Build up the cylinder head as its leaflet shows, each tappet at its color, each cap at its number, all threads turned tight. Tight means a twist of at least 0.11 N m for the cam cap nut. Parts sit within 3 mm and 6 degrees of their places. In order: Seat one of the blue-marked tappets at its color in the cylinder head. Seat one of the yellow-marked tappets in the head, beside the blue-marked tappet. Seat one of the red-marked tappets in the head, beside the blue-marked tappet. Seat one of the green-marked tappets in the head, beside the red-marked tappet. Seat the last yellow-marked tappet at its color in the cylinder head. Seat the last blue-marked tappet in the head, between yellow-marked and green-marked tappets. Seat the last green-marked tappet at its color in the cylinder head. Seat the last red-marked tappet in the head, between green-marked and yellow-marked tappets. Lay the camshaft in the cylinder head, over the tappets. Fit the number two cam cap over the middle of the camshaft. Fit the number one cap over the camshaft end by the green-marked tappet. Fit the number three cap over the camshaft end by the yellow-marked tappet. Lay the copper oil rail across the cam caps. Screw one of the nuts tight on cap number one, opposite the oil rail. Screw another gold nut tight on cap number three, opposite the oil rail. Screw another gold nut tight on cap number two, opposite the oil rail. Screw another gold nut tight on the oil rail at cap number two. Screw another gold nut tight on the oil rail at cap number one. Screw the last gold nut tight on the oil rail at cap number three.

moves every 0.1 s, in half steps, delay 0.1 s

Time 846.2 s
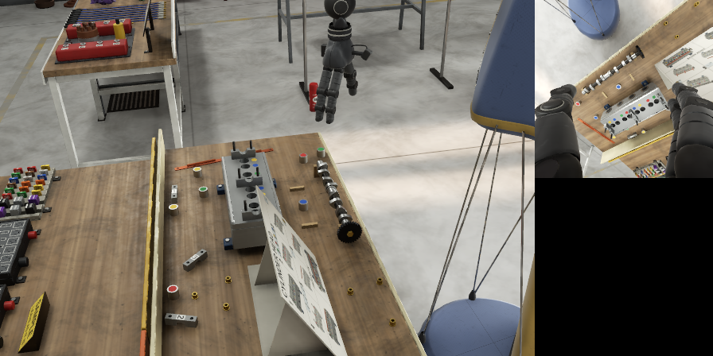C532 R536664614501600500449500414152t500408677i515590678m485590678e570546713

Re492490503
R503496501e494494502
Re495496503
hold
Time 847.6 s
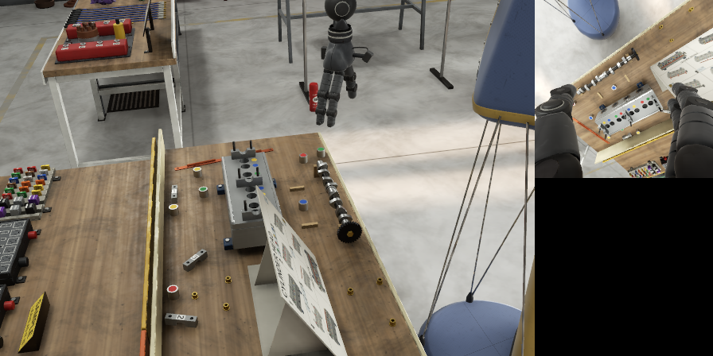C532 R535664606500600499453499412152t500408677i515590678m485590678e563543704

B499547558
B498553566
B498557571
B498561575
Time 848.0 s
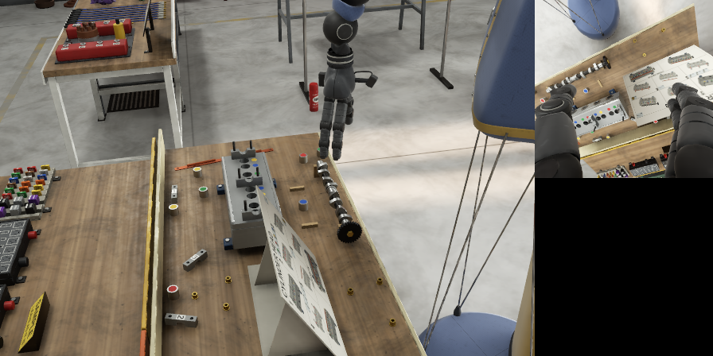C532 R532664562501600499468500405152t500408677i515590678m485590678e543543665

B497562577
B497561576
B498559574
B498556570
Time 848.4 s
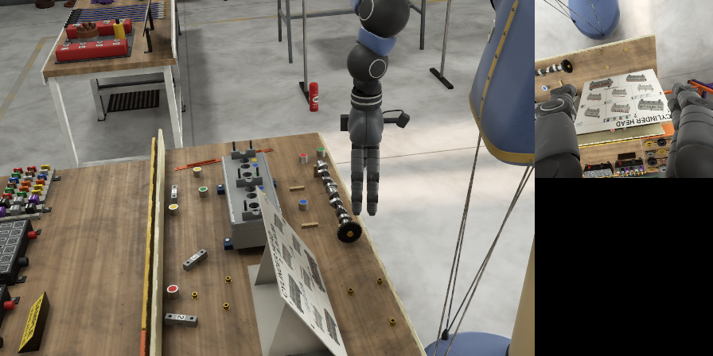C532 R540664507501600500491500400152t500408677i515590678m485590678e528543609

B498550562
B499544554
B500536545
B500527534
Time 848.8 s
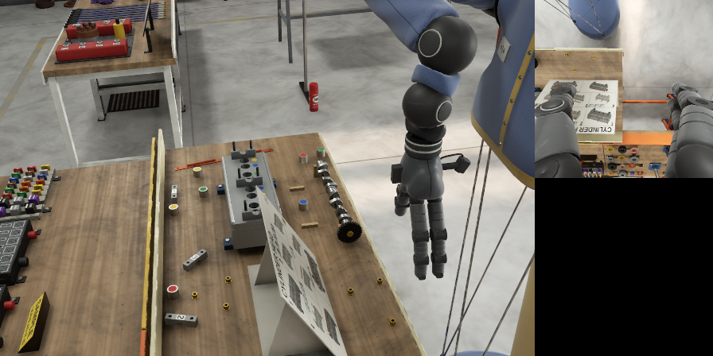C532 R557664462501600501510500400152t500408677i515590678m485590678e524543561

B500518522
hold
hold
hold
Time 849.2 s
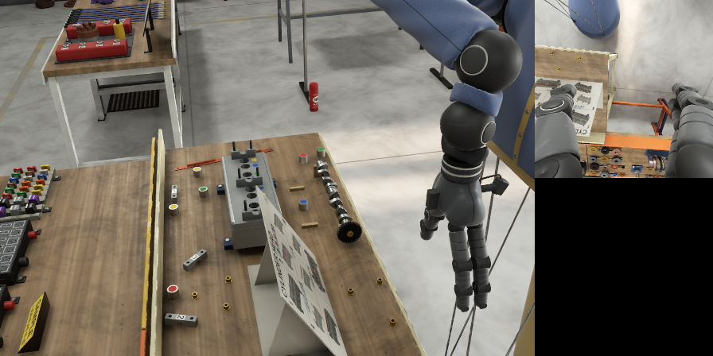C532 R565664446501600501517500401152t500408677i515590678m485590678e525543543

hold
hold
hold
hold
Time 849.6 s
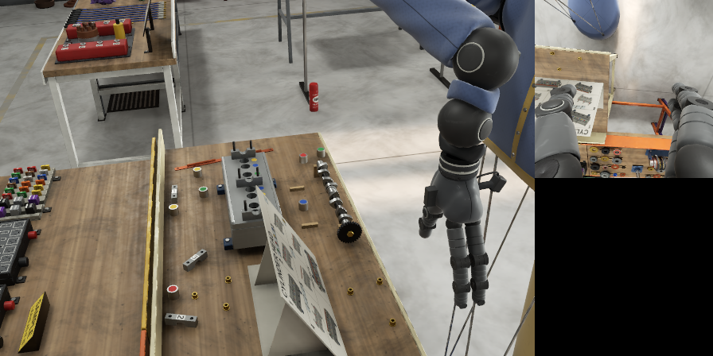C532 R564664447501600500517500401152t500408677i515590678m485590678e526543543

hold
hold
hold
hold
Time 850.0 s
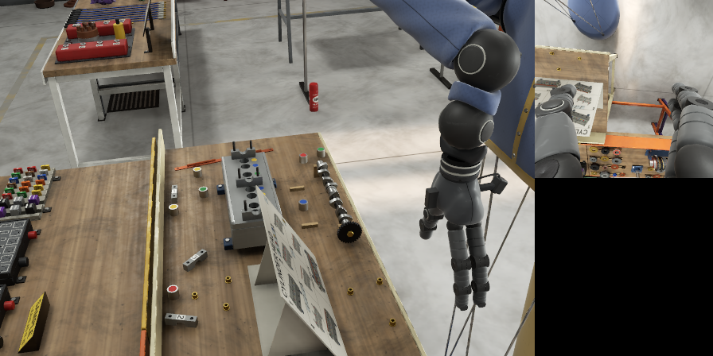C532 R564664447501600500517500401152t500408677i515590678m485590678e526543543

hold
hold
hold
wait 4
R497506521t500503500i500497500m500497500
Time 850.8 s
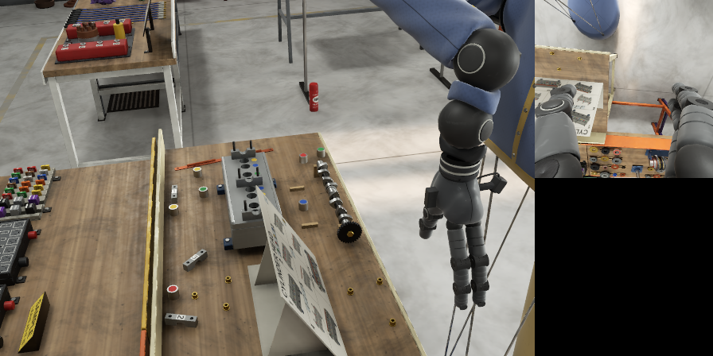C532 R564664447501600500517500401152t500408677i515590678m485590678e526543543

R491514544t500512500i500489500m500489500
R483524569500498500500i500488500m500488500
R478528586500496500500t500510499i500489499m500489499e463510567
R475532597500494500500t500508499i500490499m500490499e462508577
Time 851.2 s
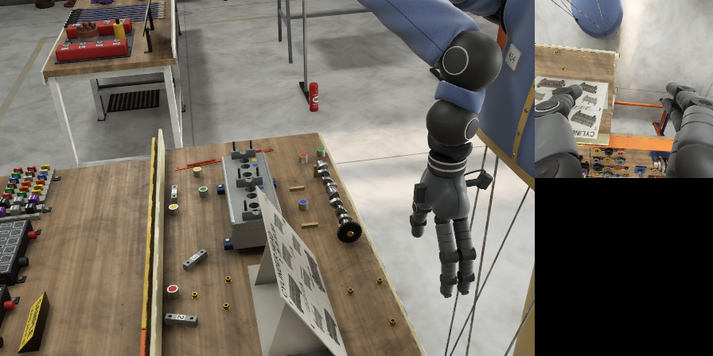C532 R561668458501600500518500402136t500420677i515578679m485578679e521545550

R475532597501492502500t500507500i500489500m500489500
R475534597501492502500t500506500i500488500m500488500
R475534597500492500500t500506500i500488500m500488500
R475534597500490500500t500507500i500488500m500488500e469516587
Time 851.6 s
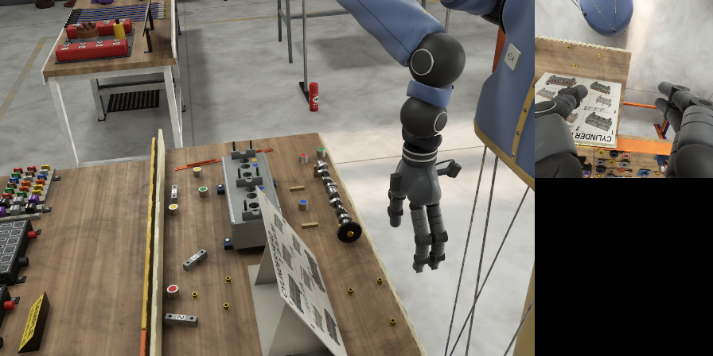C532 R555676479500600499523499403113t500428677i515565678m485565678e513547567

R476534595503490501500t500508500i500488500m500488500e474512581
R474534596503490501500t500509500i500488500m500488500e476516585
R474534596502488499500t500509500i500488500m500488500e480518590
R475532593502488499500t500509500i500488500m500488500
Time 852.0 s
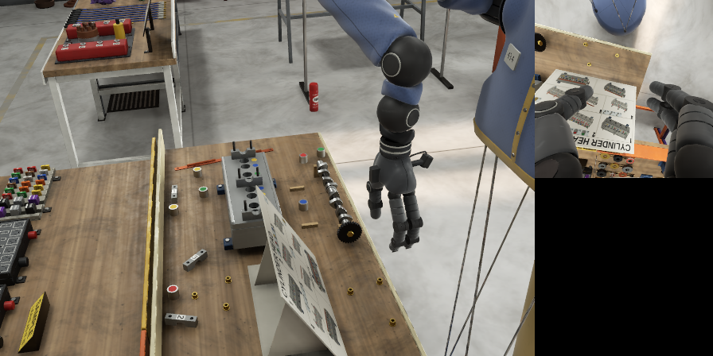C532 R549684500500600499531499405089t500438677i515550678m485550678e507550586

R476534595503488501500t500509500i500495500m500495500
R474534596501488502500t500509500i500495500m500495500e487522594
R476534595500488500500t500511500i500496500m500496500e492520598
R476534595503486501500t500512500
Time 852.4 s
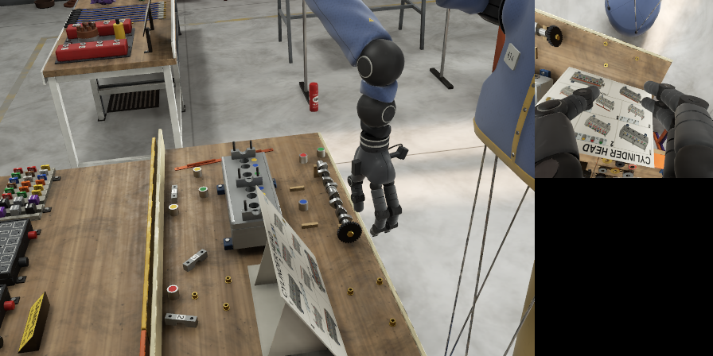C532 R543691522500600499540499408069t500450677i515541678m485541678e504554606

R476534595503486501500t500506499i500494499m500494499
R475532593501488502500t500502500i500499500m500499500
R474534596500488500500t500506499i500496499m500496499e511526608
R474534596500486500500t500502500i500502500m500502500e517522606
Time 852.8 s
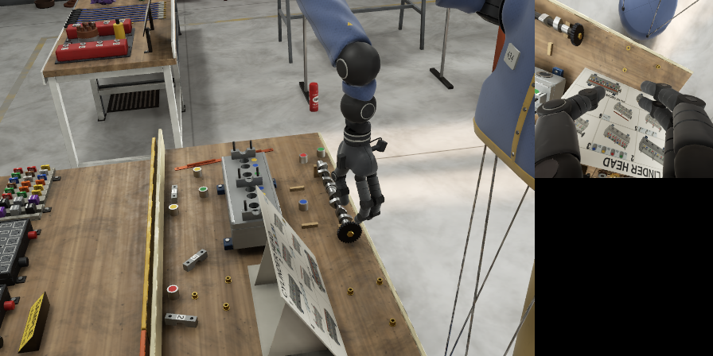C532 R537699543500600499549499413057t500458676i515537678m485537678e503560628

R474532596501486502500
R476532595503486501500i500502501m500502501
R476534595503488501500e527528604
R474534596501488502500e535526609
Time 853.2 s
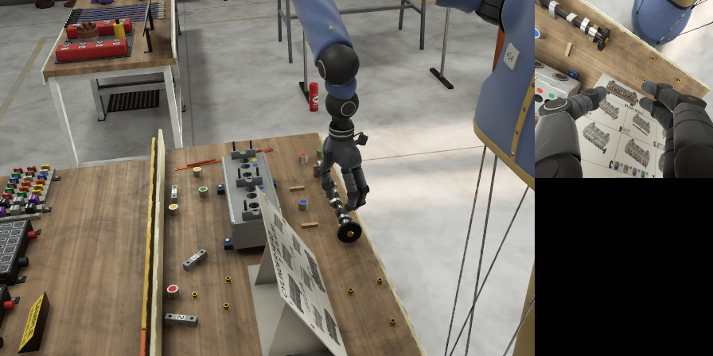C532 R531707564500600500558499418056t500460676i515538678m485538678e508565651

R474532596501488502500e541526610
R476532595500488500500e546526604
R476534595503488501500
R474534596503488501500
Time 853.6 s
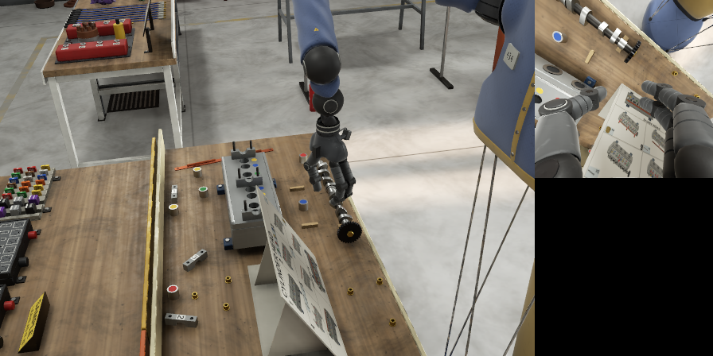C532 R525715585500600499565499424056t500460676i515538678m485538678e516570673

R475534593501488502500e556528597
R476534592501488502500
R477536589501490502500e564556594
R477540589500490500500e577590603
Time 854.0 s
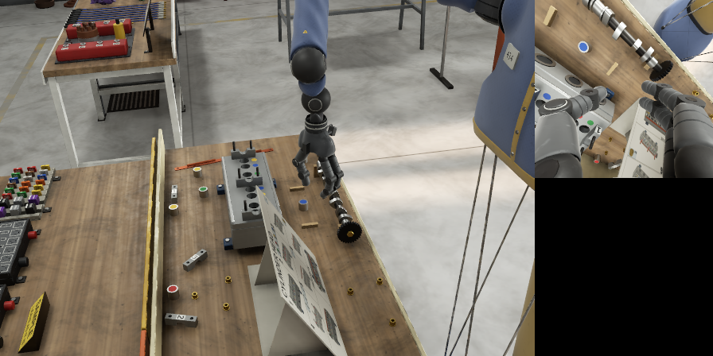C532 R519723606500600500572500430056t500460676i515538678m485538678e527576693

R476544592500492500500e584598600
R477548589501492502500e570572574
R479552585501492502500
R480554568501494502500e546542541
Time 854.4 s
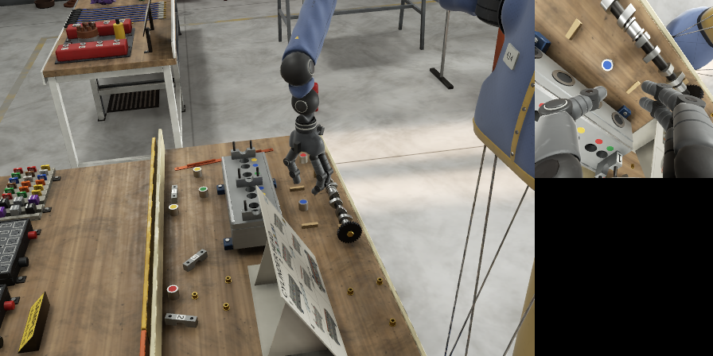C532 R513734626501600499576499435056t500460676i515538678m485538678e543593712

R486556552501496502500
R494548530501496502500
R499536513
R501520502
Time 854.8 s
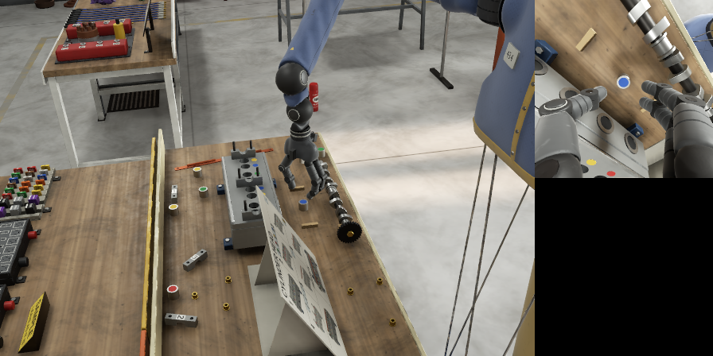C532 R510746636501600500579499438056t500460676i515538678m485538678e550600718

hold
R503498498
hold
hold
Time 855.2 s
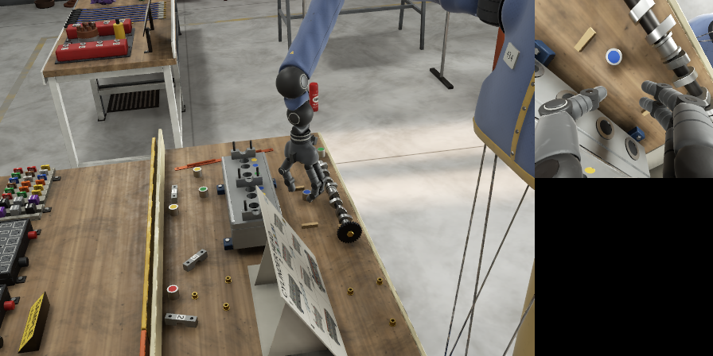C532 R510748636500600500578500438056t500460676i515538678m485538678e549602718

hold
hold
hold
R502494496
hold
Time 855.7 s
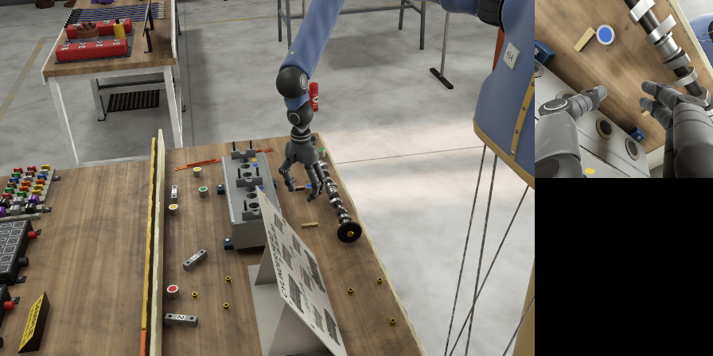C532 R510748636500600500578500438056t500460676i515538678m485538678e549602718

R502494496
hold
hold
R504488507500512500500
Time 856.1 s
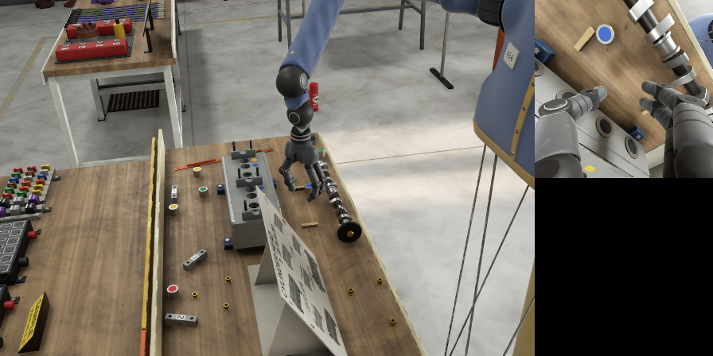C532 R510747636500600500578500438056t500460676i515538678m485538678e549602718

R507478514500526500500
R509478528500542500500
R510484537501554502500
R511490538501560502500
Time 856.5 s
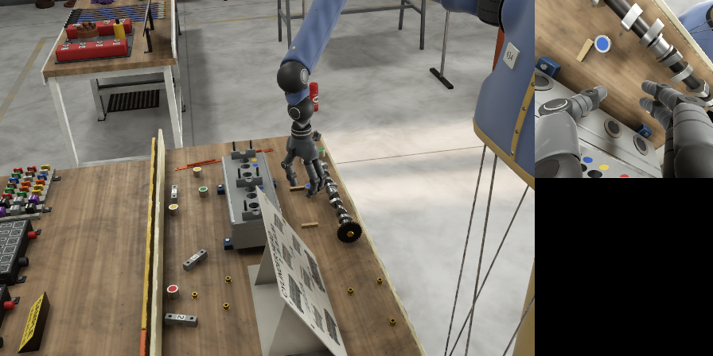C532 R511744639500600500566500425056t500460676i515538678m485538678e554601721

R510494537500562500500
R510496537500562500500
R510498537500562500500e537502524
R510498537500560500500e532496520
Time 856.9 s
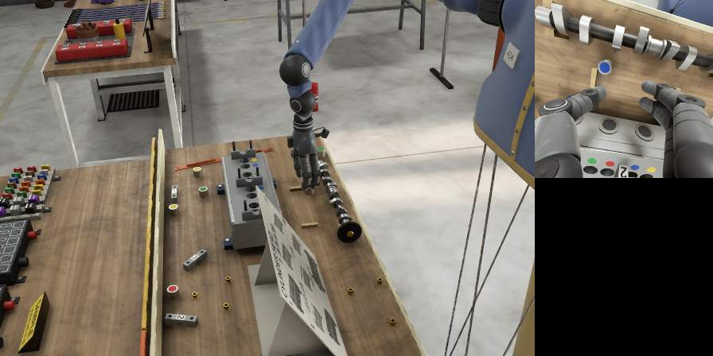C532 R513743648500600500525500403056t500460676i515538678m485538678e563602727

R510498537500560500500
R511502536500554500500
R510506534500546500500
R506514524500534500500
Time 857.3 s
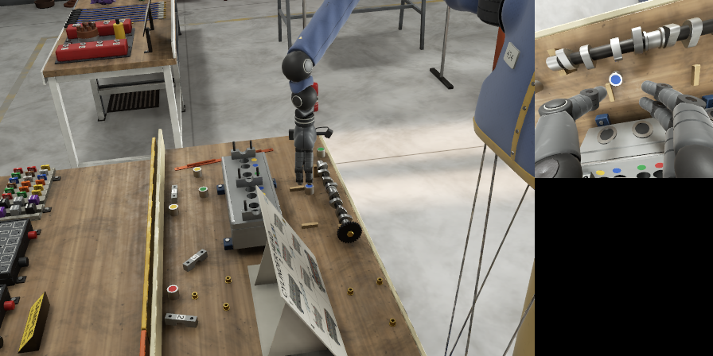C532 R515744656500600499481500402056t500460676i515538678m485538678e570602731

R504518514501522502500
R503512505
R503500501500502500500
hold
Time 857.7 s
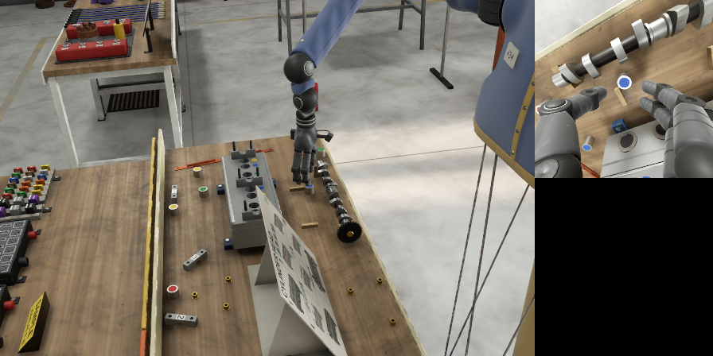C532 R515747660500600500464500407056t500460676i515538678m485538678e572604732

hold
hold
hold
R502516499t500504501i500495500m500495500
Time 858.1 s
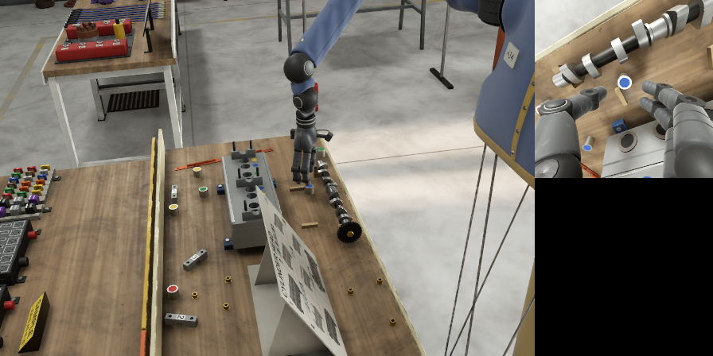C532 R515747660500600499464499407056t500460676i515538678m485538678e573604733

R502534499
R501540497t500505500i500495500m500495500
R502536499t500506500i500495500m500495500
R502526499t500506500i500495500m500495500
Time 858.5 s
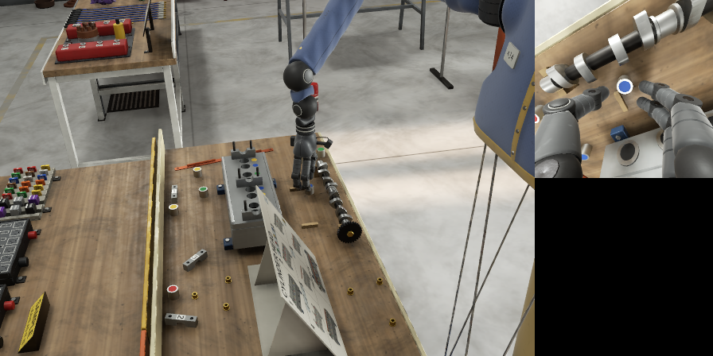C532 R515754660500600499464500407046t500465677i515533678m485533678e570606731

R504516499t500506500i500495500m500495500e491504494
R502508499t500506500i500495500m500495500
R501502497t500506500i500495500m500495500
R503500498t500506500i500495500m500495500
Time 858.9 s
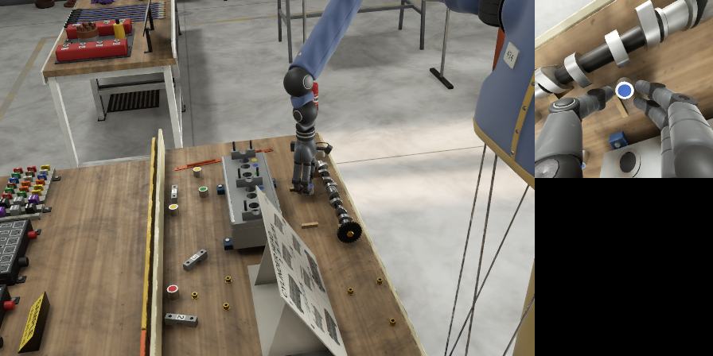C532 R515758660500600499464499407032t500472677i515527678m485527678e568607730

Rt500506500i500495500m500495500
Rt500506500i500495500m500495500
Rt500500499i500499500m500495500
Rt500499499i500500499m500495500
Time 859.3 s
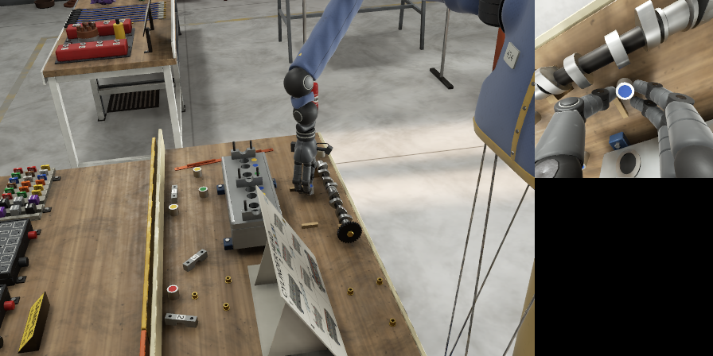C532 R515758660500600499464499407022t500478677i515524679m485521678e568607730

R502498499m500495500
Rm500495500
Rm500495500
Rm500494500
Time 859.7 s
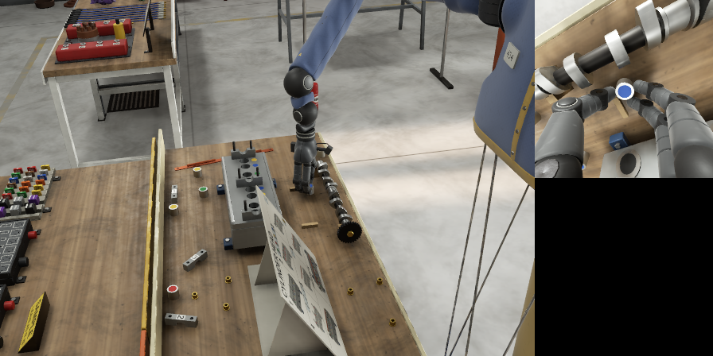C532 R515759660500600499464499407021t500476676i515524678m485515678e568607730

Rm500494500
Rm500494500
Rt500503499i500498499m500498498
Rt500509497i500493498m500495497
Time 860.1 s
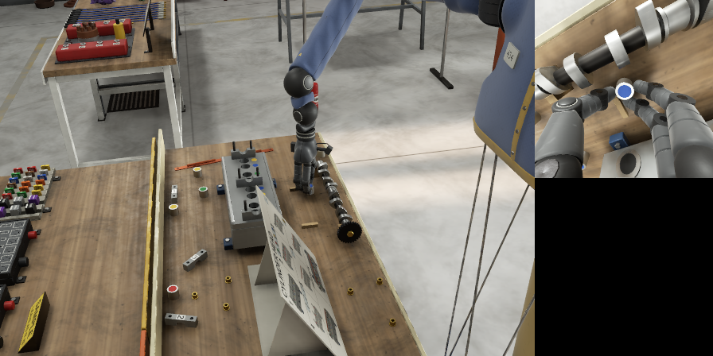C532 R515759660500600499464499407018t500476676i515524678m485509679e568607730

Rt500512496i500491497m500493496
Ri500490497
Ri500489497m500496499
R502492499t500509497m500498500
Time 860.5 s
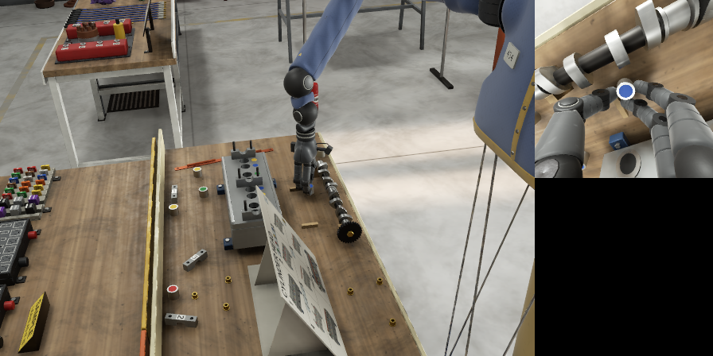C532 R515759660500600499464499407012t500479675i515524678m485505675e568607730

R502474499500498500500t500510497i500488497
R503452498500492500500i500487496m500498499
R502426496500480500500t500511496i500486496m500497499
R498406494502466499500
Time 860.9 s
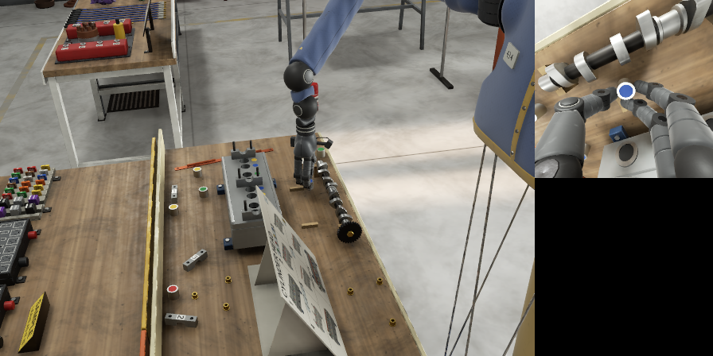C532 R515752660500600499468499405012t500480676i515524678m485505676e570606731

R495396492502456499500t500513495i500484495m500495498e520470513
R490394488502450499500t500514494i500483494m500495498e513468508
R485394484502442499500t500515494i500482494e506470506
R480396480502438499500m500498499e500472500
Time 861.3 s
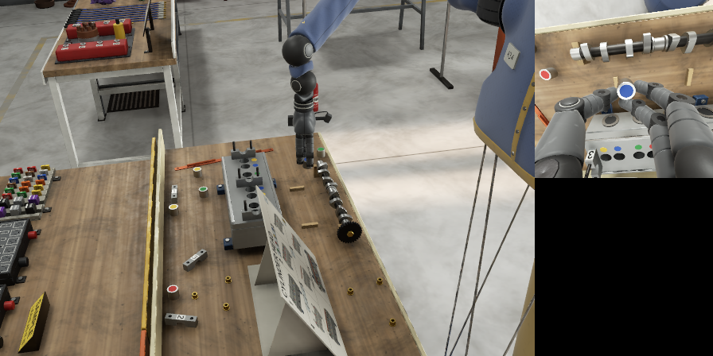C532 R513730659499600500502500400010t500481675i515524678m485502675e575599734

R470404472501436497500i500481493m500499500e484474494
R460412464501434497500e464472481
R450428456502434499500e447468470
R439446447500434500500
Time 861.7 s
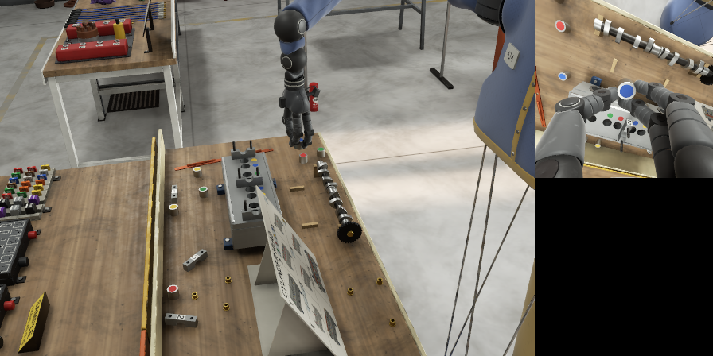C532 R506711653500600500548500412009t500481675i515525678m485501675e572593733

R433468441500436500500i500480493m500501500
R427484436500436500500
R423496433501436502500e415482436
R423504433501440502500e419482434
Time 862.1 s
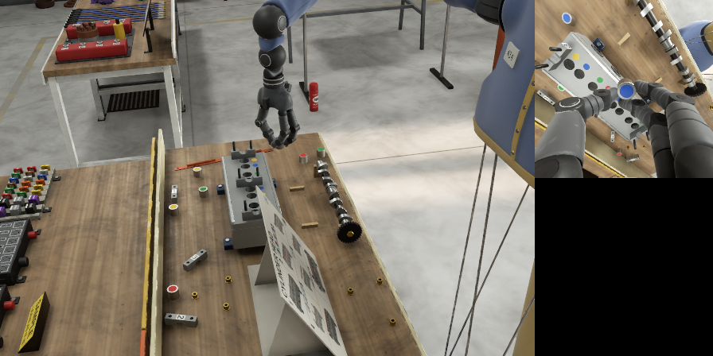C532 R490706640500600499584499445009t500481675i515525678m485501675e556588722

R425516437501444502500
R432530439500448500500
R449548455500458500500
R468558473499470503500i500479492m500501501
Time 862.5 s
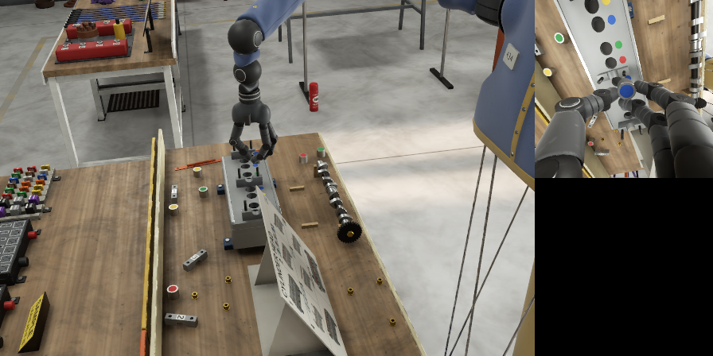C532 R474711627501600500599499483009t500481675i515525678m485502675e538586707

R487552487499482503500
R499540496499490503500e491518494
R504520499
hold
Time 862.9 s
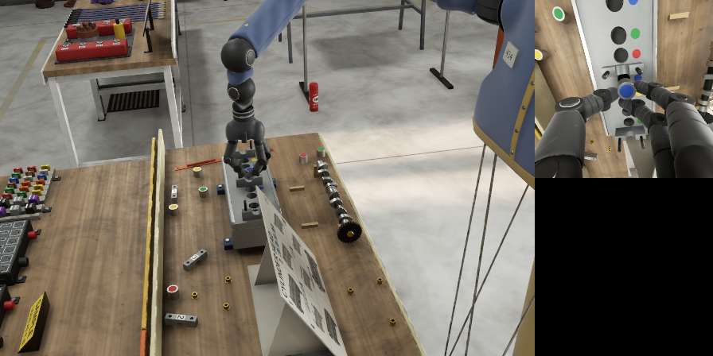C532 R471722625501600500600499496009t500481675i515525678m485502675e532590701

Rt500512495i500481493m500504502
Rt500509497i500483494m500506503
hold
Rm500504502
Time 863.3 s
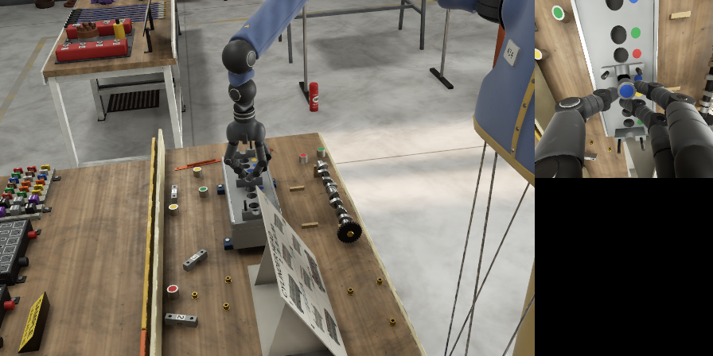C532 R471722624500600500600500496011t500481676i515525678m485504677e532590701

Rm500502501
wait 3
R502500499
R502504499502500499500
R501506497
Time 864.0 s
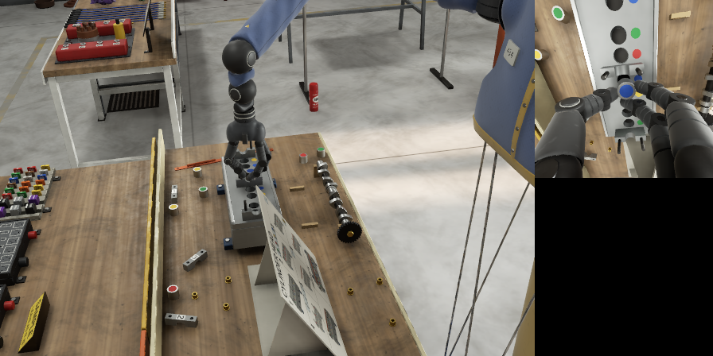C532 R471722625500600500600500496011t500481676i515525678m485504677e532591701

R501506497502500499500
R502506499502500499500
R502506499502500499500
R501506497502500499500
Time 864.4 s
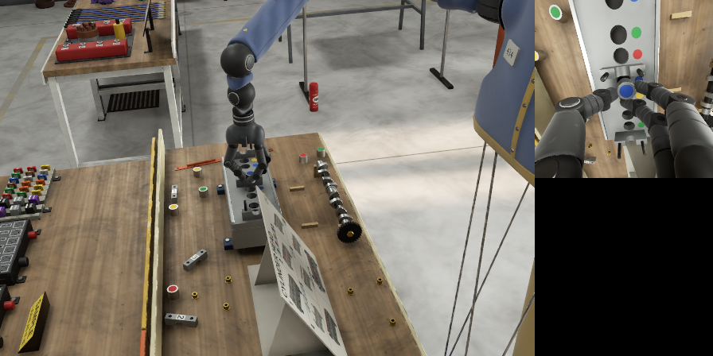C532 R470725625501600501600499496011t500481676i515525678m485504677e531592700

R501506497502500499500
R501508497502500499500
R501508497502500499500
R501506497502500499500
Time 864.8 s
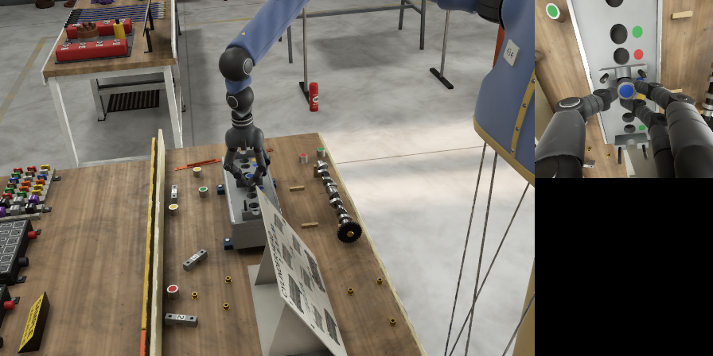C532 R470727624502600502600498496011t500481676i515525678m485504677e529593698

R502506499502500499500
R503506498502500499500
R502508496502500499500
R501508497
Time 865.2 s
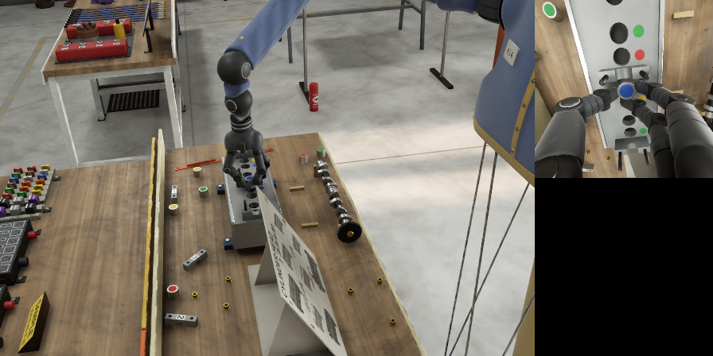C532 R470729624503600503600497496011t500481676i515525678m485504677e528594696

R502506499
R502504499500500500500
R502504499
R502502499
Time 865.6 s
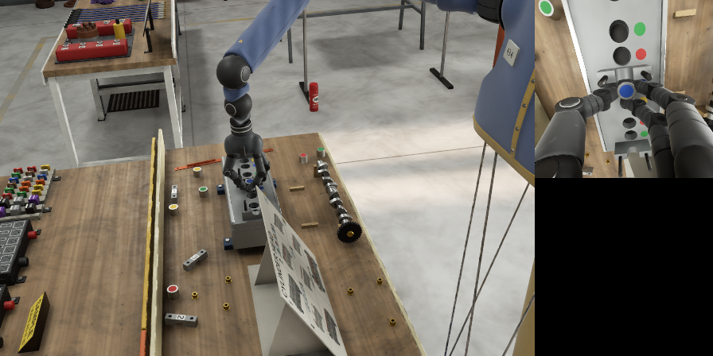C532 R470731624504600503600496496011t500481676i515525678m485504677e527595695

hold
R503500498
hold
R503500501t500510496i500482493
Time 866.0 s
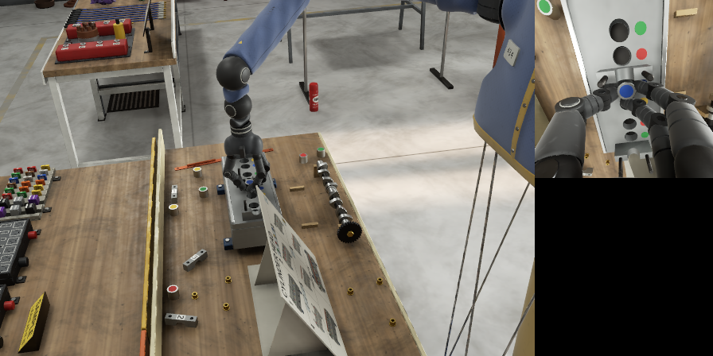C532 R470732624504600503600496496011t500481676i515524678m485504677e527595695

R502498499i500483494
hold
Ri500482493
Ri500483494
